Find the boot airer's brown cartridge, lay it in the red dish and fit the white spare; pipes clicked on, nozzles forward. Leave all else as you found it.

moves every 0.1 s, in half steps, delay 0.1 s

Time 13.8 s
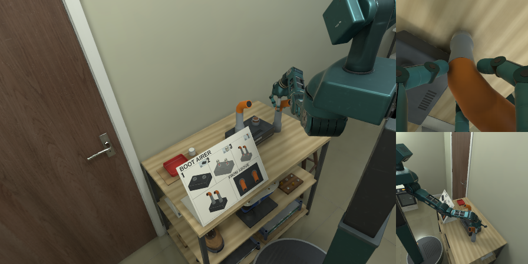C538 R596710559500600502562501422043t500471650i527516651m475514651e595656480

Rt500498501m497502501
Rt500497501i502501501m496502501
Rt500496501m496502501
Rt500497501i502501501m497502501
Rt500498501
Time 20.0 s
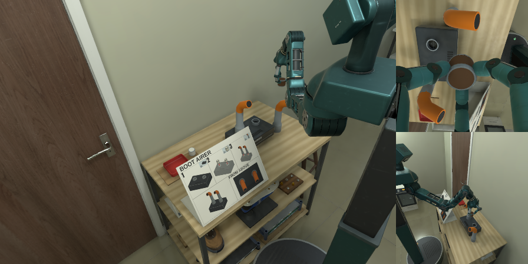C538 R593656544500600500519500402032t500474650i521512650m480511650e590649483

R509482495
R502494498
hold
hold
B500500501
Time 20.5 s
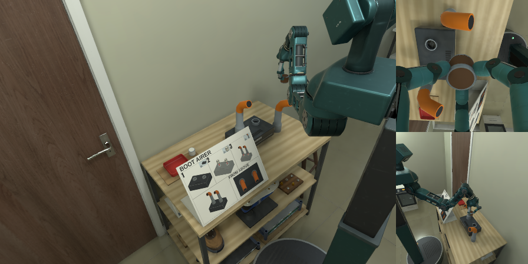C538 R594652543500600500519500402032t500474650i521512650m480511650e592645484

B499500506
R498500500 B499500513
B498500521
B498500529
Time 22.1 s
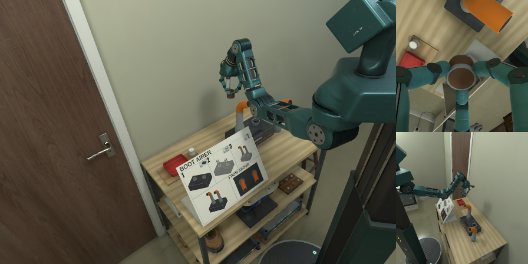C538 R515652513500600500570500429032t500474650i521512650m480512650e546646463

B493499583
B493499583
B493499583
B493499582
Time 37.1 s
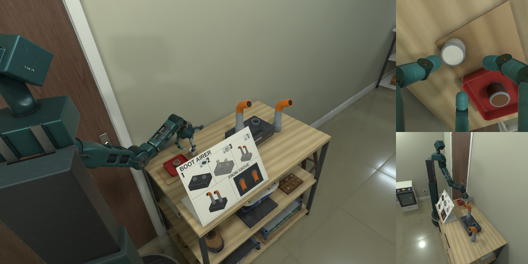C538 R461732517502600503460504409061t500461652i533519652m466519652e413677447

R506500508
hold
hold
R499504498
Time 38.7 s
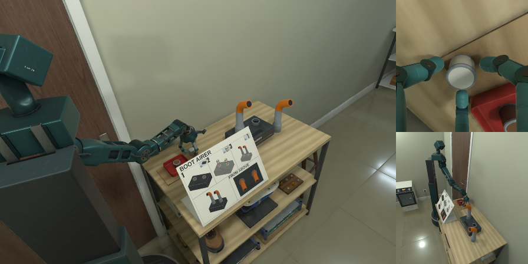C538 R462743519503600504460505409051t500466653i529517652m471517653e413676448

Rt500506500i496497500m505497500
Rt500504500i497498500m505497500
Rt500505499i494496498m506496498
Rt500515494i480489491m519489491
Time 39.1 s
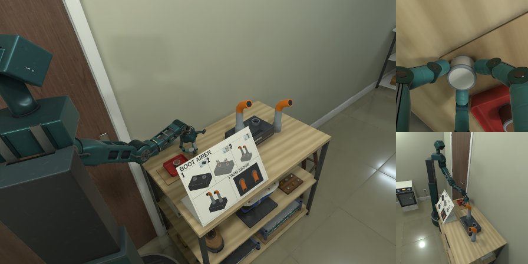C538 R462743519503600504460505409037t500474653i523513653m476514653e413676448

Rt500519491i476486487m524486487
Rt500515493i480489490m520489490
Rt500512495i483490492m517490492
Rt500511496i485491493m515491493
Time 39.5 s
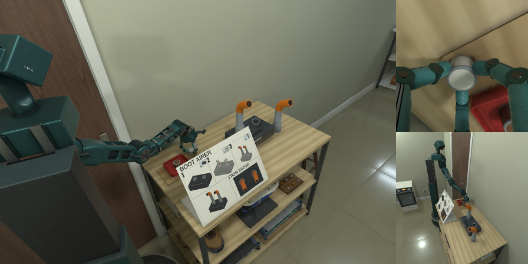C538 R462743519503600504460505409033t500476652i521512652m477513652e413676448

Rt500510496
Ri486492493m514492493
R500496500t500510496m513492494
R500476500
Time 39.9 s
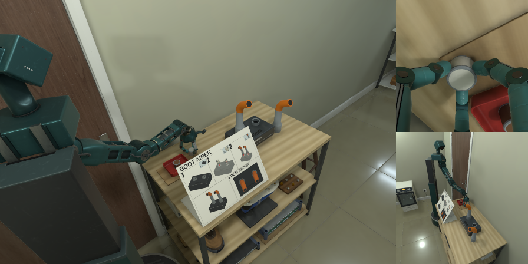C538 R462743519503600504460505409034t500475652i521512652m477513652e413676448

R500450500
R502424499
R505404496
R509394491498500501500
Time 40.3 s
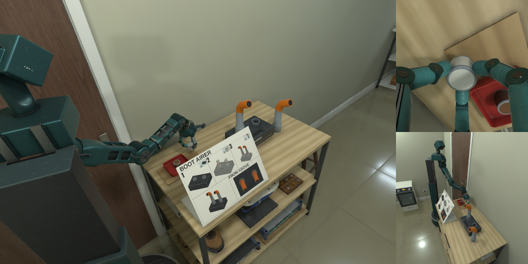C538 R462730519503600505460506409034t500475652i521512652m477513652e413677448

R514394487496502502500
R517394485
R519394484497502504500
R516394483
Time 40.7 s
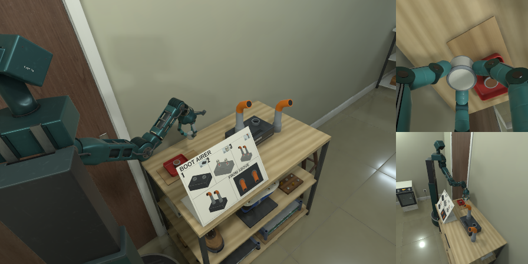C538 R466704515502600503458504409034t500475652i521512652m477513652e418671450

R516392483
R516394483496502502500
R516394483
R516394486
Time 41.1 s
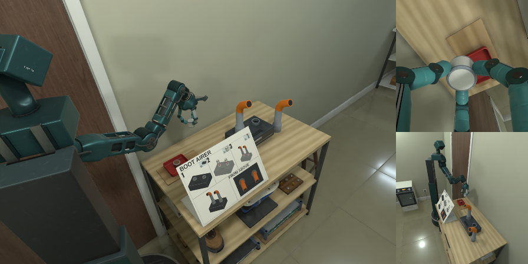C538 R469681512501600502457502410034t500475652i521512652m477513652e424660454

R516394486498502501500
R515400484497502504500
R515408484
R510430489498500501500
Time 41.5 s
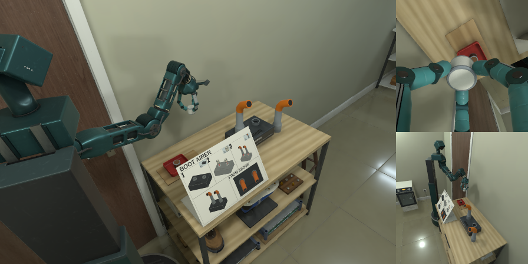C538 R473659509500600501457501410034t500475652i521512652m477513652e431645456

R508454494
R504478498
hold
hold
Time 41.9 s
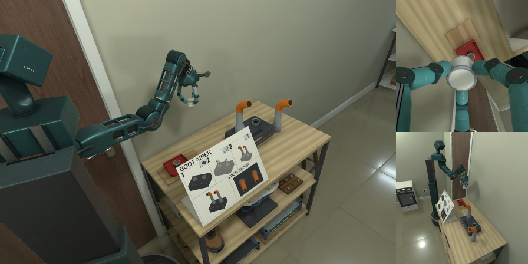C538 R474652508500600500457500410034t500475652i521512652m477513652e432640457

hold
B498500503
B495500508
B491500513
B487500518
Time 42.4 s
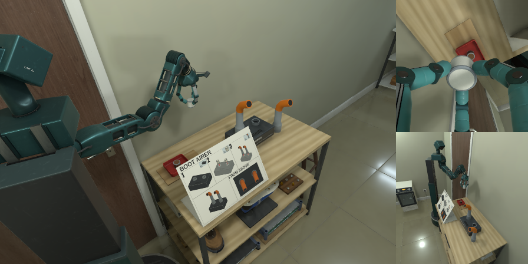C538 R472653508500600500458500409034t500475652i521512652m477513652e431640456

B482500524
B479499530
R499498498 B476499535
B472499538
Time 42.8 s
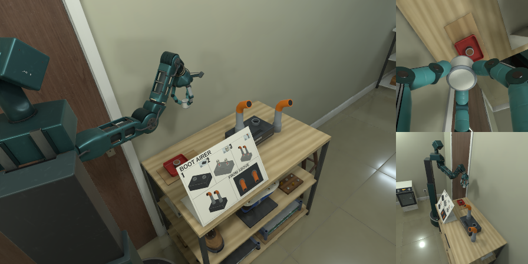C538 R463653507500600500466500406034t500475652i521512652m477513652e426640452

B468499542
Rt500509496i486493493m513491493 B466499548
R501498496 B463498553
Ri486493493m513491493 B459498558
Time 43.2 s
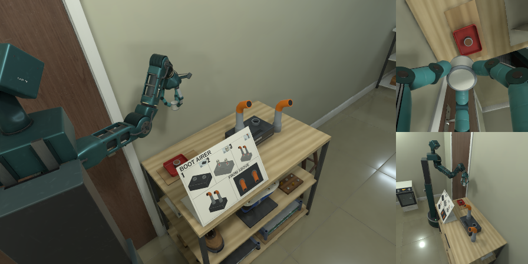C538 R452653505500600500477500403034t500475652i521512652m477513652e422640446

R498500500t500512496i483492492m516490493 B456498561
Rt500514494i480490490m519488491 B454497565
Rt500515494i479489489m520487490 B452497569
Rt500514494i480490490m519488490 B450496571
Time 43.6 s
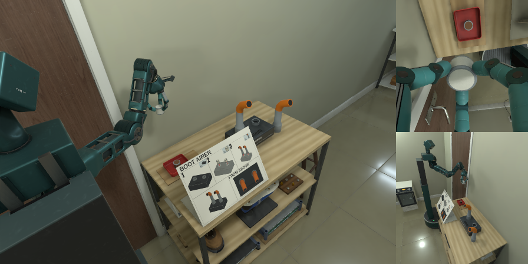C538 R430653497500600500498500400033t500475652i521512652m477513652e413640432

Ri480490490m518488490 B448496574
R500500500t500513494i481491490m518489491 B445496576
Rt500513495i481491491m517489492 B444496577
Ri481491491m517489492 B443495580
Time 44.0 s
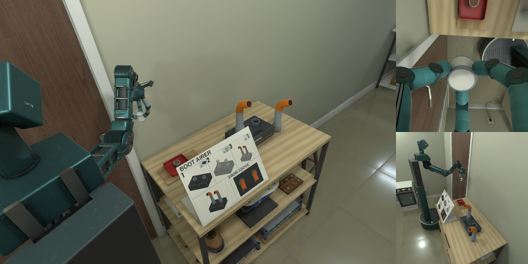C538 R410653483500600500521500402033t500476652i521512652m477513652e408640416

Ri481490491m518488491 B442495582
Ri481491491m518488491 B441495582
Ri481491491m517488491 B441495582
Ri481491491m517489492 B440495583
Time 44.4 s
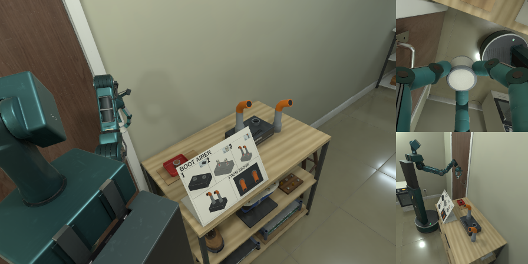C538 R392653464500600500545500411033t500475652i521512652m477513652e407640398

Rt500512495i482491491m517489492 B440495583
Ri482491491m517489492 B440495584
R500500500i482491491m517489492 B441495583
Ri482491491m517489492 B442495582
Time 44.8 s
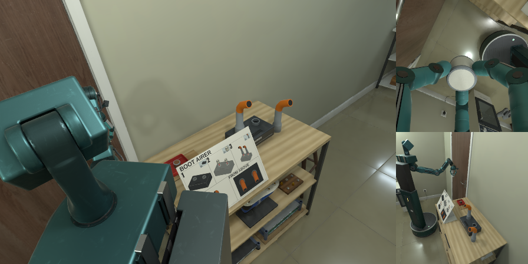C538 R381653442500600500564500423033t500475652i521512652m477513652e410640384

Ri482491491m517489492 B442495581
Ri481491491m517488492 B443495579
Ri481491491m517488492 B446495576
Ri482491491m517488492 B447495574
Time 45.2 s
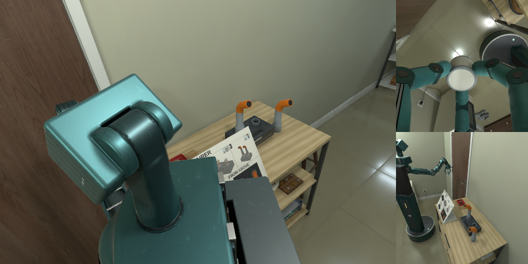C538 R374652413500600500583500445033t500475652i521512652m477513652e419640364

Ri482491491m517488491 B449496570
R499500503i482492491m517489491 B451496566
Ri482492491m516489492 B453496564
Ri482492491m516489492 B455497560
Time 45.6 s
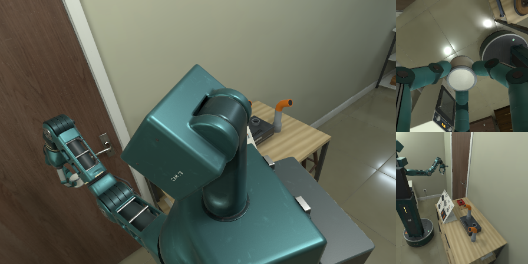C538 R373652393500600500593500462033t500475652i521512652m477513652e427640355

Ri482491491m517488492 B458497554
Ri482491491m517488492 B462497551
R498502500i482491491m517488491 B465498547
R498502500i482492491m517488491 B467498541
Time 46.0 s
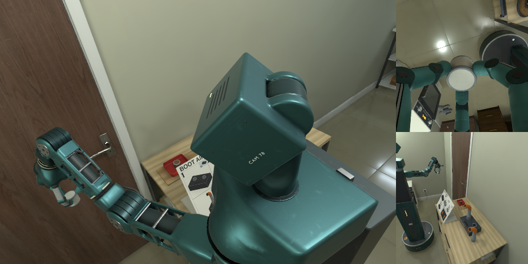C538 R378652371500600500598500482033t500475652i521512652m477513652e439640345

Ri482492491m516488491 B470498537
Ri482492491m516488492 B474499532
Ri482492491m516488492 B478499525
Ri481492491m517488492 B482499521
